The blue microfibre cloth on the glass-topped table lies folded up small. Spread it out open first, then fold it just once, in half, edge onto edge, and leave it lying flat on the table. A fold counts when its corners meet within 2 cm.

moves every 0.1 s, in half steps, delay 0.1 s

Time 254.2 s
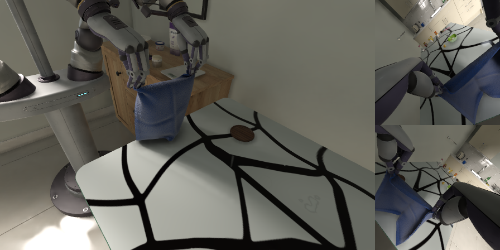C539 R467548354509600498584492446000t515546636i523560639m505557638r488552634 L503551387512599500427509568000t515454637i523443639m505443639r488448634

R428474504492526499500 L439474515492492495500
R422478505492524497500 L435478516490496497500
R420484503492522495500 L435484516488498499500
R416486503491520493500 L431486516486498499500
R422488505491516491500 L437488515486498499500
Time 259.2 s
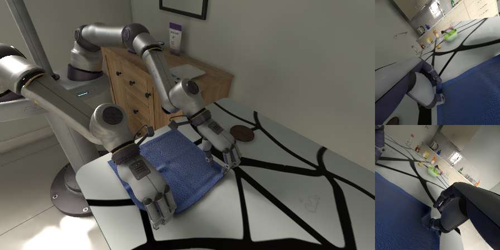C539 R491610300521595477564469430030t516528637i525575638m505575638r486575634 L532610336518597485425524561030t516472637i525425638m506425638r486425633

R518492474481502486500 L526494478489500487500
R519492468478502482500 L530496473487500485500
R520488474478500480500 L526490474487500485500
R512476481485498483500 L519478484491500489500
R503464494491498491500 L508464495496500494500
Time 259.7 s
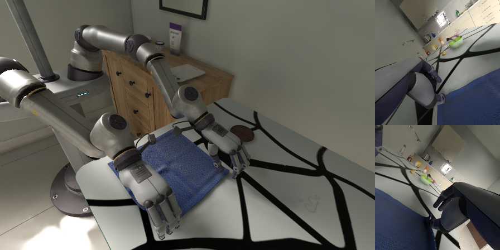C539 R496607293533586462558450436030t516528637i525574638m505575638r486576634 L538608330529593476428538558030t516472637i525425638m505425638r486425633

R488456505498498498500 L493456509
R475460518506498505500 L478458520502502504500
R456468530515500515500 L459468538507502511500
R437480541522498520500 L442480551513502515500
R426486550524498522500 L433486562513500517500
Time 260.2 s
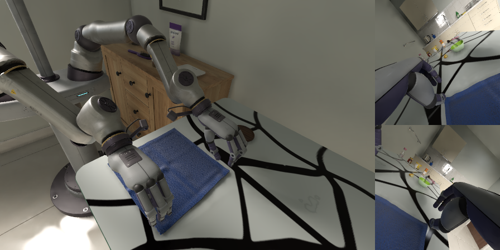C539 R489597298530590467561455434030t516528637i525574638m506575638r486576634 L532598336526594478427534560030t516472637i525425638m506425638r486425633

R420490553524500522500 L427490566513500517500
R421492557524502522500 L426492571511500513500
R421496559522502520500 L424498569511500511500
R429508562515502517500 L429508566511500511500
R437518560511502513500 L435518560509500509500
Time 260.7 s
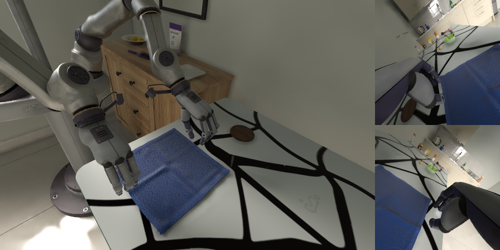C539 R467595313514598486566480428030t516528637i525574638m505575638r486576634 L512596353515598488424519562030t516472637i525425638m506425638r486425633

R443526565509500509500 L437528562509500507500
R447530563507500507500 L441532557507500507500
R451532562507500507500 L442534555505500508500
R453530560506500505500 L446530553505500508500
R471520535 L469518533
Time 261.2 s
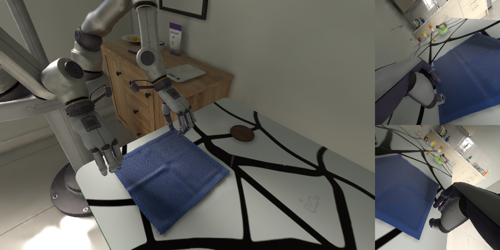C539 R450603332506600493567491426030t516528637i525574638m505575638r486576634 L494604371508599494423510563030t516472637i525425638m506425638r486425633

R491508511 L491506511
hold
hold
R505510516 L500512518
R509522529 L499524536500500502500
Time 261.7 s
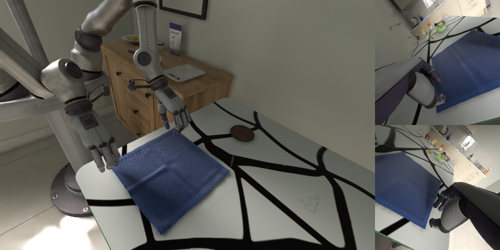C539 R449605334506600494567491426030t516528637i525574638m506575638r486576634 L492605373507600494423509563030t516472637i525425638m506425638r486425633

R507526530500498500500 L499526536
R504526520 L500526524
R503526514 L499528514
R501526506 L501524506
R500514500 L500514502
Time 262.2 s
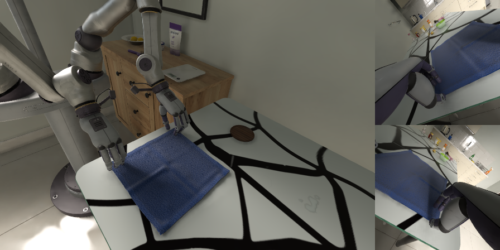C539 R451612340506600494568491427030t516528637i525574638m505575638r486576634 L492613380506600494423509563030t516472637i525425638m506425638r486425633

hold
hold
hold
R500502500
R500504500 L500504498
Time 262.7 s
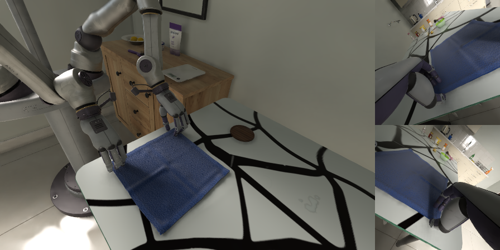C539 R451613340506600494568491427030t516528637i525574638m505575638r486576634 L492613380506600494423508563030t517472636i525425638m506425637r486425633

R500506498 Lt500501501
R500506498
R500508500
hold
R500506500t500505500i499494500m500495500r501494500 Lt500494500i500504500m500504500r500504500
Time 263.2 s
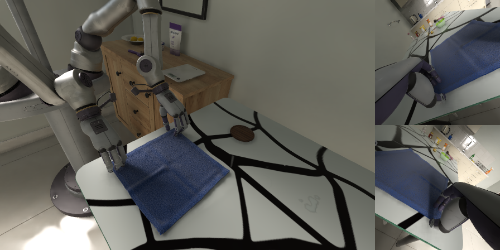C539 R451613340506600494568492427030t516528637i525574638m505575638r486576634 L492613380506600494423508563030t516472637i525425638m506425637r486425633

hold
R500504500500500500500t500505500i499494500m500495500r501494500 Lt500494499i500505500m500504500r500504500
Rt500505500i499494500m500495500r501494500 Lt500494499i500505500m500504500r500504500
R500506500t500505500i499494500m500495500r501494500 L500504500t500495500i500505500m500504500r500504500
Rt500505500i499493500m500495500r501494500 Li500505500m500504500r500504500
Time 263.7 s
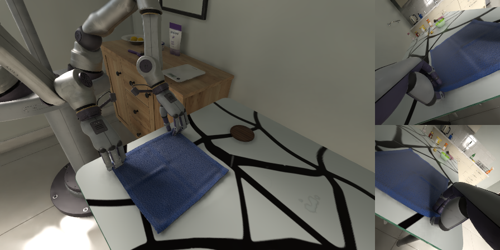C539 R451613340506600494568492427016t516534637i524566638m505567638r487566634 L492614380506600494423508563017t516465636i524432638m505431637r487431633

Rt500505500i499493499m500495500r501494500 L500504500t500497500i500505500m500504500r500504500
Rt500505500i499493499m500495500r501494500 Lt500495500i500505500m500504500r500504500
Rt500506499i499493499m500495500r501494499 Li500505500m500504500r500504500
Rt500507499m500495500r501494499 Lt500495500i499506500m500504501r500504500
Rt500506499i499494499m500495500r500495500 Lt500493499i499507499m500504500r500504500
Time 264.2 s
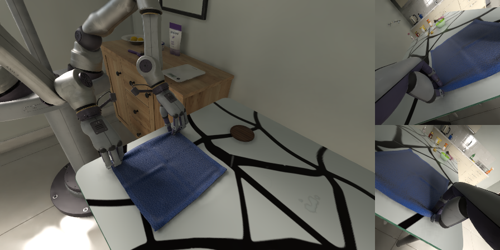C539 R451613340506600494568492427004t516538638i523557639m505558638r488556634 L492613380506600494423509563008t517462638i523437639m506437638r487438633

Rt500503499i500497499m500495500 Lt500496499i500505499m500505500r500504500
Ri500498499m500495500 Lt500497499i500503499m500506500r500504500
Rt501512497i499493498m500498499 Lm500506500r500504500
R498506500 Lm500506499r500504500
Lt501489497i499508497m500503498r500504500
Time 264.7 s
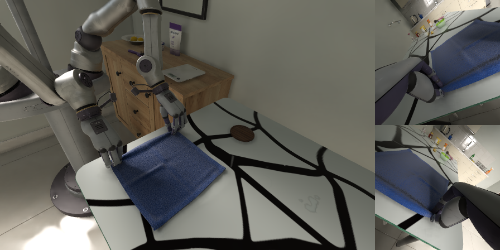C539 R451613340506600494568492427001t517538638i523556638m506556638r488553634 L492613380507600494423509563005t516462638i523438639m506443639r488444633

Lt502476491i499516494m500506496r500503500
Lt504463484i498523490m500510494
L498504500t506462482i498524490m500511494
Li498522490
hold
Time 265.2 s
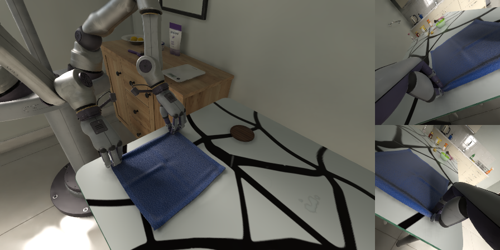C539 R451613340506600494568492427001t517538638i523556638m505556638r488553634 L492613380507600494423509563000t515458637i523442639m506443638r488447633

Lt505464482i498523489m500513493
hold
R502494498 L502494498500500500500
R505474494498500498500 L507474491498500498500
R511454487496500496500t501513497 L513456487
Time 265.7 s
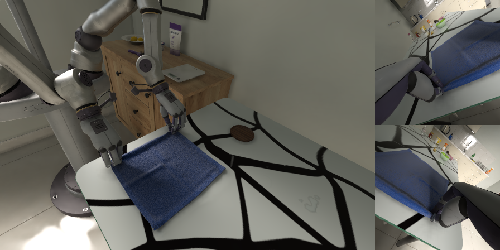C539 R451612339506600494568492427001t517538638i523556638m506556638r488553634 L492612379507600494423509563000t516457636i523441639m505442639r488447633

R515446485496502496500t501514496i499493497 L517448483498500496500
R520440480496500496500t501515495i499492497m500497498 L522444476497500494500
R526438474494500495500t501516495i499491497m500496498 L528440472496500494500
R533440465492500495500t501516495i499490496 L533440465493500493500
R541444458492500495500t501517494i499489496m500495498 L541444458493500493500
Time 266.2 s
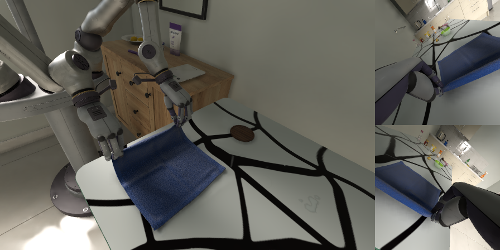C539 R457597333510599489567485427001t517539638i523557639m505556638r488553634 L499597373511599491424515563000t516457636i523441639m505442639r488447633

R548460452493500493500t501519494 L548462452493500493500
R552482445493500493500i499488496 L552482445493500493500
R553504443494500495500t502521493i499488495m500495497 L553504443495500492500
R554524445494500495500t502522492i499487495m500494497 L554524445496500494500
R552544445t502522492 L552542447496500496500
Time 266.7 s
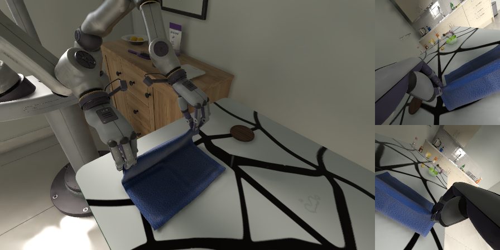C539 R472591318515597483566477428000t516540638i523557639m506556638r488553634 L514592357518597485425523562000t516456636i523441639m506442639r488447633

R550558448498500496500t502523491i499485494 L550556450
R535548461498500496500t502524491m500493497 L537548463498498496500
R519526482t502525490m500493496 L519526482
Rt503526490i499484493
Rt503527489i499483493m500493496
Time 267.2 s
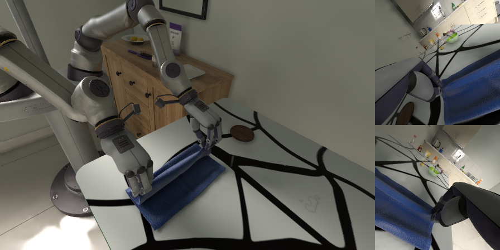C539 R480600310517597481566475429000t516540638i523557639m505556638r488553634 L522601349520597484425525561000t516456636i523441639m506442639r488447633

Rt503528489m500492496
Rt503529488i498482492
R502504496t503530488i498481492 L504504496
R511514485t503531487 L511514485
R516524477500500502500t504532486i498480491m500491495 L516522477502502502500
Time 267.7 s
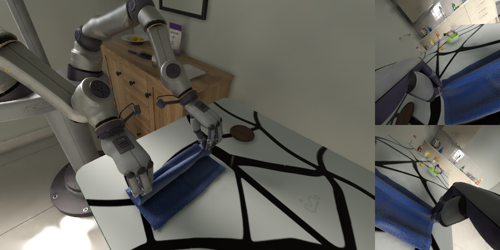C539 R480601309517597481566474429000t516540638i523556638m505556638r488553634 L522602349520597484425526561000t516456636i523441639m505442639r488447633

R518528474t504533486 L518524474
R520526472t504534485i498479491 L518524474
R520526472500502500500t504535484m500490494 L518526474
R516522479t504536484i498478490 L516522477
R507512489500500498500t504537483 L509510487
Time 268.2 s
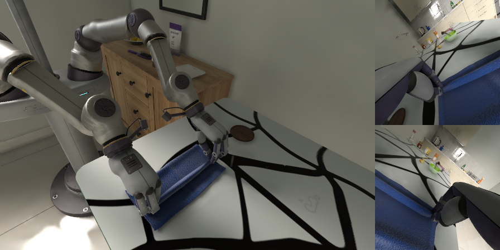C539 R486609302516597482565476428000t516541638i523556638m506556638r488553634 L527609341519597485425524562000t516456636i523441639m505442639r488447633

Rt504534484i498479491m500491495r500501500 Lt505467484i498522490m500512493r500499500
R500500500500500500500t503520491i500494497m500500497r499508501 Lt503482492i499510495m500503496r499492501
R500500500t501499498i501509500m500512500r499514501 Lt501503499i501493499m500490499r498483501
Rt500489499i501516500m500512499r499516500 Lt501514501i501489499m500485500r498481500
Rt500485500i502516498m500515500r499509499 Lt501518501i501486499m500487499r499488499
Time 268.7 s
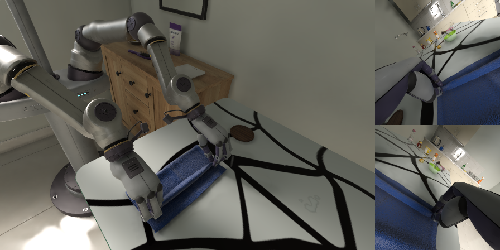C539 R486609301516597482565476428010t517539636i524565639m505566637r487566635 L528609341519597484425525562010t517460636i524435638m506432638r487431634

Rt500489501m500509501r499508499 Li501490500m500493500r499494499
Rt500496501i500503500m500504501 Lt500504500i500496500r500498500
Lm500501500
Rt500501500 Li500501500m500501500
hold
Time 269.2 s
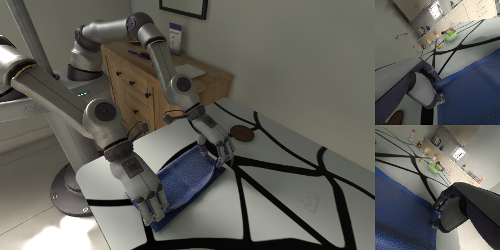C539 R486609301516597482565476428029t516528637i524574638m505574638r486574634 L528609341519597484425525562029t517471636i525426638m505426638r486425634

hold
hold
hold
hold
R511498489494500495500 L511498487500500498500
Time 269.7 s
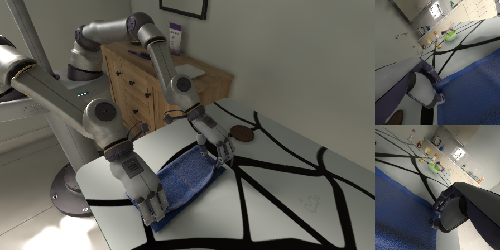C539 R486609301516597482565476428028t516529637i524574638m505574638r486574634 L528609341519597484425525562028t517471636i524426638m505426638r486425634

R522496478485500489500 L524498476498500496500
R526498474483500485500 L528500470498500496500
R526494474483500483500 L528498472496500494500
R522492476483500483500 L524494472493500493500
R519486482485500483500 L522486480493498493500
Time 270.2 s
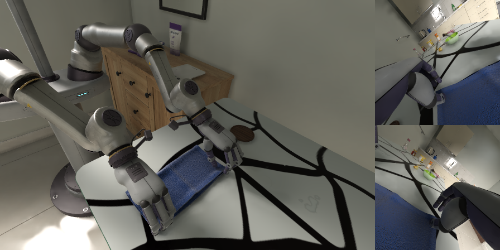C539 R492608295527591469562459433028t516529637i524574638m506574638r486574634 L534609334522596482427529561028t517471636i524426638m506426638r486425634

R509472489491500489500 L511470487
R500460500 L502456500
R485450513502498502500 L489450515502500502500
R470454527507498507500 L477456532506500503500
R453458538511498511500 L464458547508502505500
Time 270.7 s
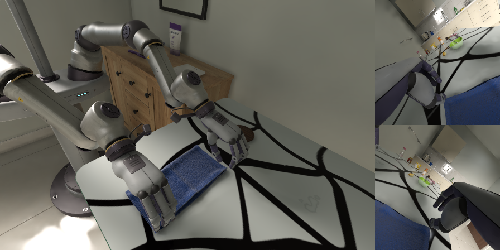C539 R491598295532588465560453435028t516529637i524574638m506574638r486574634 L534599334524595481427531561028t517471636i524426638m505426638r486425634

R444466549515498513500 L455466562509502507500
R434466552515500513500 L448468571509500507500
R431466558513500513500 L444468575
R431466558511500511500 L442468575502500504500
R429466560511500511500 L442466577
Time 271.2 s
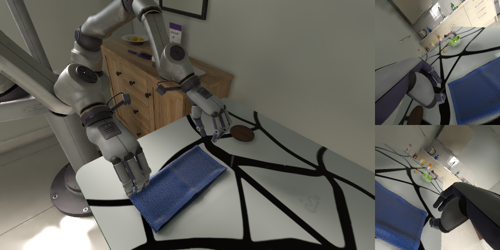C539 R475589309523594476565467431028t516529637i524574638m506574638r486574634 L521589352520597486426524562028t517471636i524426638m505426638r486425634

R429466560509502509500 L442466577498500504500
R433470556509502509500 L444470573496498502500
R459484534 L466484543
R485494511 L487496517500500502500
R500502500
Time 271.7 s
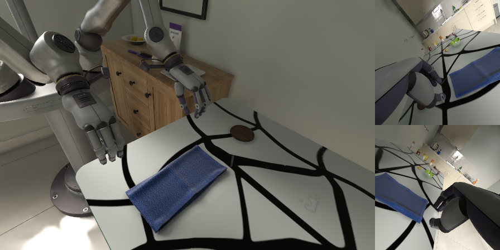C539 R459582322517597482566475429028t516529637i524574638m506574638r486574634 L509582368519597485425524561028t517471636i524426638m506426638r486425634

hold
hold
hold
hold
hold
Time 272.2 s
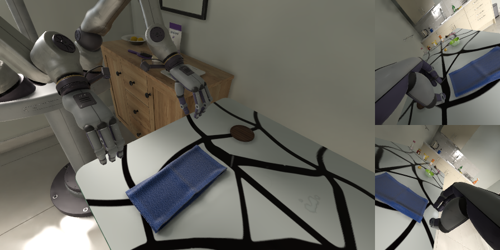C539 R459582322516597482566476429028t516529637i524574638m505574638r486574634 L509582368519597485425524562028t517471636i524426638m506426638r486425634

hold
hold
hold
hold
hold
